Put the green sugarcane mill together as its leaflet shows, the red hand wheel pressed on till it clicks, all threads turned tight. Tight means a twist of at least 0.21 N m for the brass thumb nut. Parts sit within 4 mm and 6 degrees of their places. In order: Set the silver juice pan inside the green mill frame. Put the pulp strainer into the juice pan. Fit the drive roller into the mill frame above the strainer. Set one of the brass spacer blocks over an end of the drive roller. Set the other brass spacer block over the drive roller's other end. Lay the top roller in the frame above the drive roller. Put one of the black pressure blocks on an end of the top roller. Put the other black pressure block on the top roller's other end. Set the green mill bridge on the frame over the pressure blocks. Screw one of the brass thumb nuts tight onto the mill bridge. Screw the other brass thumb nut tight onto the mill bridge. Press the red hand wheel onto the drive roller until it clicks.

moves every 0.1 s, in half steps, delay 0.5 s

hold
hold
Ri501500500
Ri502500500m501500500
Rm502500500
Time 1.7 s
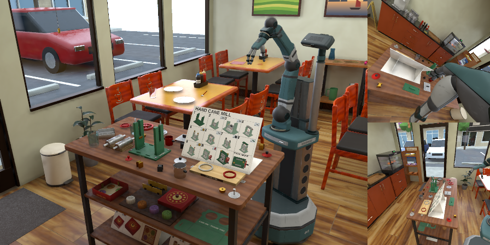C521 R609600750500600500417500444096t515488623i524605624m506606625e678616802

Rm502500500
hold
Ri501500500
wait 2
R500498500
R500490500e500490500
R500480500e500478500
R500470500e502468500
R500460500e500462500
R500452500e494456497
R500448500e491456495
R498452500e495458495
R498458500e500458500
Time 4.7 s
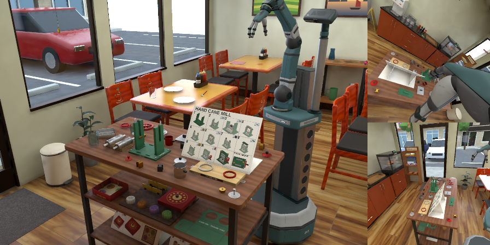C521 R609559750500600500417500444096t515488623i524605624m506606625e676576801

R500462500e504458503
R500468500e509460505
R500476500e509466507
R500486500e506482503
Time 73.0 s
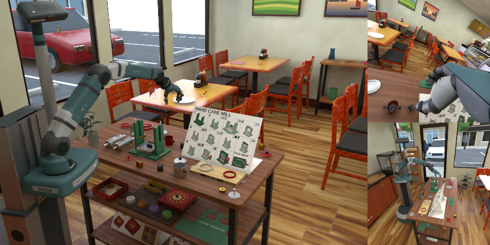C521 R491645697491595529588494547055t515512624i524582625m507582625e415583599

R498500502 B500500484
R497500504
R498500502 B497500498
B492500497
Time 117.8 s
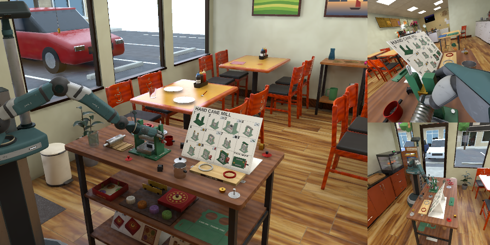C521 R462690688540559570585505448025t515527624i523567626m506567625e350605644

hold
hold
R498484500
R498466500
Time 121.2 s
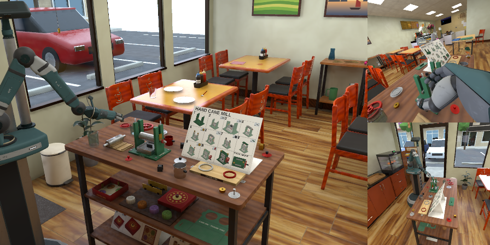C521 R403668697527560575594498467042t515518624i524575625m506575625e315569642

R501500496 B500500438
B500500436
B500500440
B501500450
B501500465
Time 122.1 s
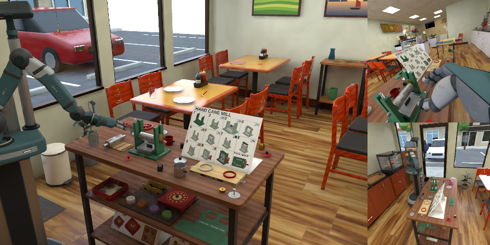C521 R415668661545560566583498445042t515518624i524575625m506575625e316569628

R501500496 B517500506
B522500507
B527500509
B531500510
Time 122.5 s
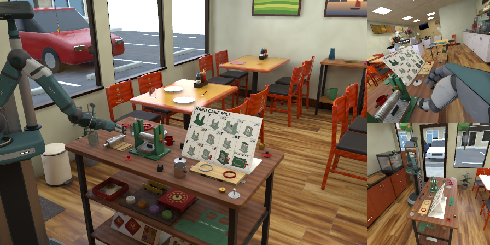C521 R416668655548560564581498441042t515518624i524575625m506575625e316569627

B536500513
B540500516
B545500518
B549501520
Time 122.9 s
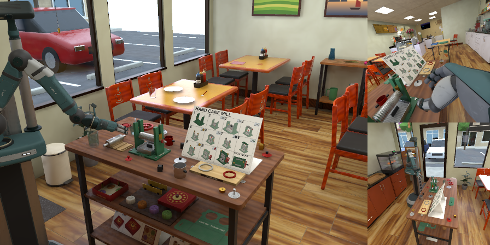C521 R419668653546560566583498444042t515518624i524575625m506575625e321569620

R500500500 B553501523
B556501525
B559501526
B563501528
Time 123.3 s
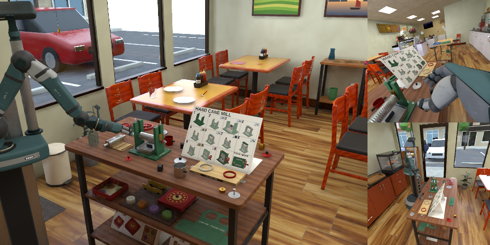C521 R427668646543560568585498448042t515518624i524575625m506575625e331569609

B566501529
B568502531
B570502533
R500500502 B572502533
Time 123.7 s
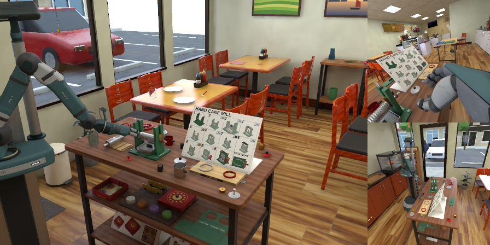C521 R438668638538560571589498454042t515518624i524575625m506575625e345569594

B574502533
B575502534
B576502534
B577503535
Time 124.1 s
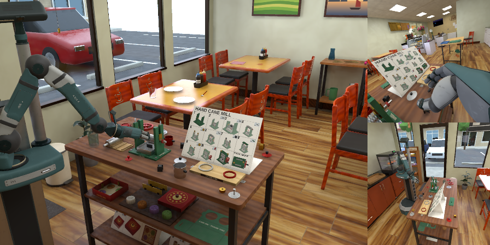C521 R452668630532560574592498462042t515518624i524575625m506575625e364569577

B577503535
B577503534
B576502533
B575502533
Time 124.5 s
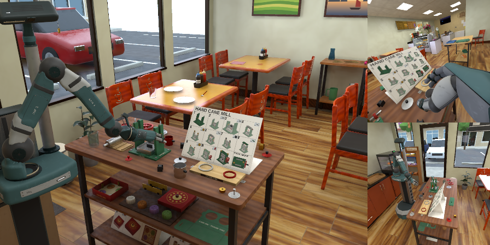C521 R469668622524560577596498471042t515518624i524575625m506575625e386569561

B574502533
B573503533
B571503532
B569502530
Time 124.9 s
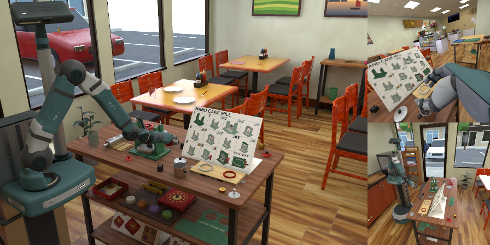C521 R487668616516560579598498481042t515518624i524575625m506575625e411569546

B566502528
B564502528
B560502527
B557502525
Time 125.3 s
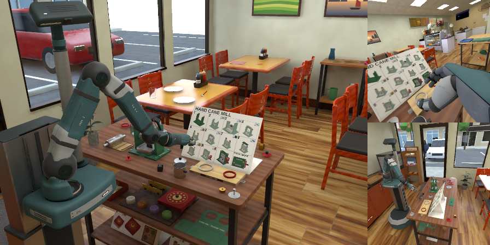C521 R504668612508560580600498491042t515518624i524575625m506575625e436569535

B554502523
B550501520
B546501518
R500498498 B541501517
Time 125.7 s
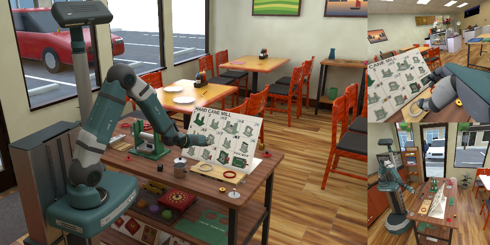C521 R521668609501560580600498500042t515518624i524575625m506575625e458569527

B537501516
R500500500 B532501513
B528501510
B523500507
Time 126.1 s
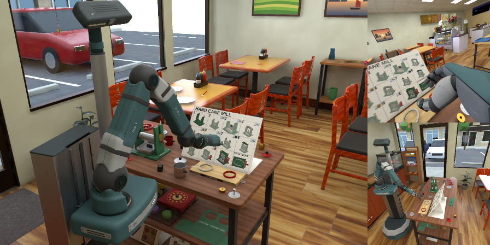C521 R534668608495560580600498507042t515518624i524575625m506575625e477569522

B518500505
B513500505
B508500505
hold
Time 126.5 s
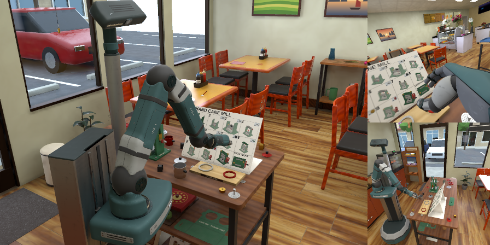C521 R542668609491560580599498512042t515518624i524575625m506575625e489569520

B503500503
B507500505
B513500507
B518500508
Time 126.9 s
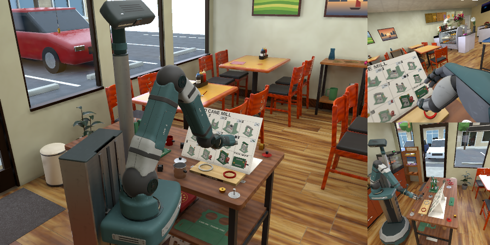C521 R548668608490560580599498513042t515518624i524575625m506575625e494569519

B523500510
B527500511
B532500513
B537501515
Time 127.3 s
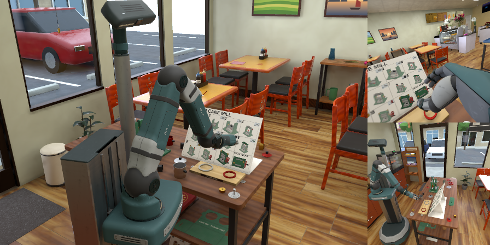C521 R548668609489560580599498515042t515518624i524575625m506575625e497569518

B542501518
B546501519
B550501521
R498500500 B554501524
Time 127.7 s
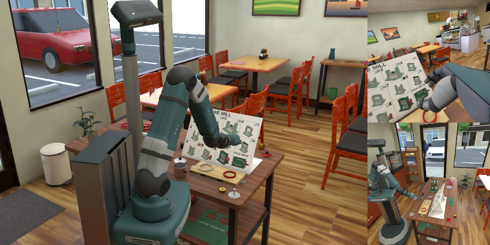C521 R554668609487560579598498518042t515518624i524575625m506575625e506569517

B557501526
B560502528
B564502530
B567502529
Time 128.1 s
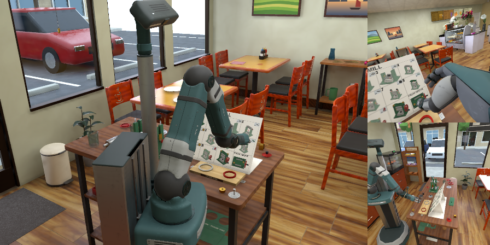C521 R565668610482560578597498523042t515518624i524575625m506575625e523569516

R502500500 B569502530
B571502532
B572502533
B574502534
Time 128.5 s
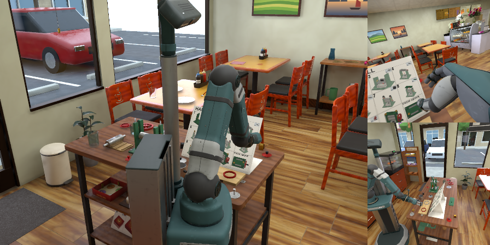C521 R578668613476560577595498532042t515518624i524575625m506575625e545569515

B575503535
B576503535
B577503534
B577502533
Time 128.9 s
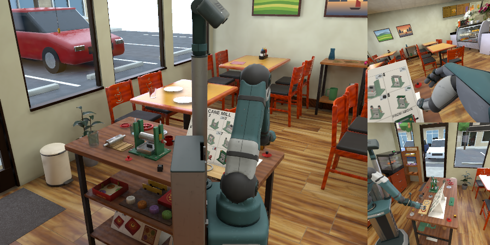C521 R595668618469560574592498540042t515518624i524575625m506575625e572569517

B577502534
B575503534
B574503535
B573502532
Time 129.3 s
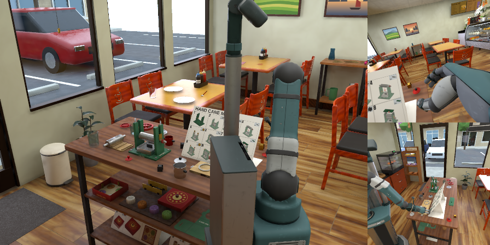C521 R612668624461560570587498549042t515518624i524575625m506575625e599569522

B572502531
B570502531
B568502530
B565502529
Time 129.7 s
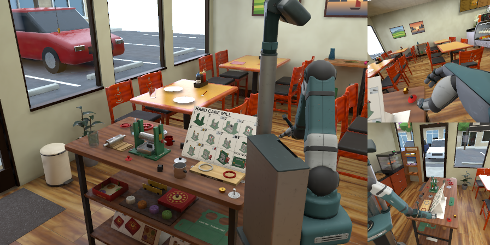C521 R628668633454560566581498558042t515518624i524575625m506575625e626569530

B562502528
B559502526
B556501524
B552501522
